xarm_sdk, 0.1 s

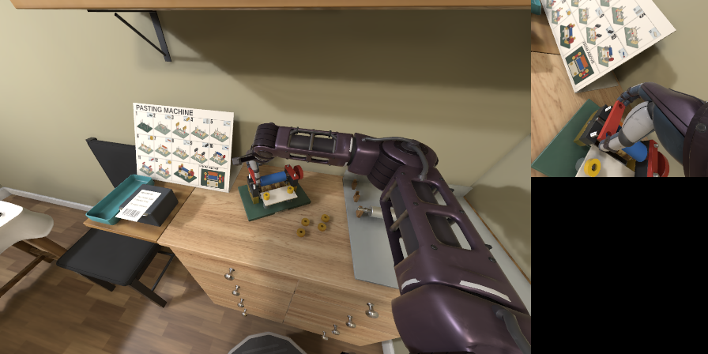R 576 -47 133, 0 0 -100, 98 18 0, 71, tips 13 -2 105, 20 81 105, 5 81 105, -8 34 48, -18 34 44. Base. Camera 134 -14 525, 72 -12 -68, -16 -99 0
arm.set_servo_cartesian([576.3, -47.4, 133.2, 180.0, 0.1, 100.3])
arm.set_gripper_position(745)
arm.move_thumb(12.8, -2.1, 104.5)
arm.move_index(19.6, 81.0, 105.1)
arm.move_middle(5.3, 81.4, 105.4)
arm.move_ring(-8.2, 33.9, 48.1)
arm.move_little(-18.1, 33.6, 43.7)
base.move(0.0, 0.0, 0.0)

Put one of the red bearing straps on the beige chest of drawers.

arm.set_servo_cartesian([577.6, -97.1, 139.6, 180.0, 0.0, 99.7])
arm.set_gripper_position(592)
arm.move_thumb(13.4, 20.9, 104.6)
arm.move_index(18.8, 68.0, 106.2)
arm.move_middle(5.1, 70.8, 105.3)
arm.move_ring(-8.3, 34.2, 47.6)
arm.move_little(-17.8, 33.8, 43.6)
